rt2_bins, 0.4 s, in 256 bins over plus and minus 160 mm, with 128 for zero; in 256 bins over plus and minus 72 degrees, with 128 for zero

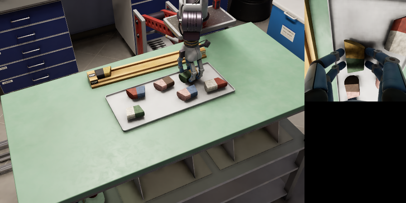R 731 -254 38, 0 0 -100, 100 10 0, 48, tips 18 -32 146, 18 32 147, -18 32 147, -18 -32 147. Camera 1713 -820 945, -68 26 -69, 40 91 -4

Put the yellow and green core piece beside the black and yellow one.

0 128 128 126 128 128 128 202 128 151 119 128 96 114 128 96 114 128 160 114
